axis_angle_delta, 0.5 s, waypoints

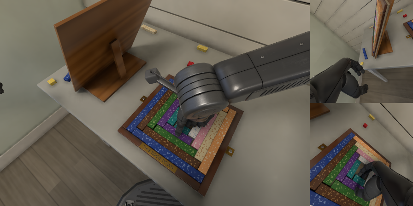R 339 -46 832, -29 17 -94, 81 -48 -34, 34, tips 15 22 124, 24 72 126, 6 72 125, -10 41 62, -22 40 55. L 305 412 975, 0 0 -100, -100 0 0, 34, tips 15 -23 124, 24 -71 125, 6 -72 125, -10 -40 66, -22 -39 60. Base. Head 6 47. Camera 157 10 1240, 54 7 -84, 10 -99 -2

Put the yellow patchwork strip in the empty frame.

right position: 2.1 -0.8 4.0; rotation: 0.57 0.41 0.71 0.4; gripper: 3.5; thumb: 0.0 0.0 0.0; index: -0.1 0.0 0.0; middle: -0.1 0.0 0.0; ring: 0.0 0.0 0.3; little: 0.1 -0.2 0.4
left position: 0.0 0.0 0.0; gripper: 3.4; thumb: 0.0 0.1 0.0; middle: 0.0 0.1 0.0; little: 0.0 0.0 0.0
base: 0.0 0.0 0.0
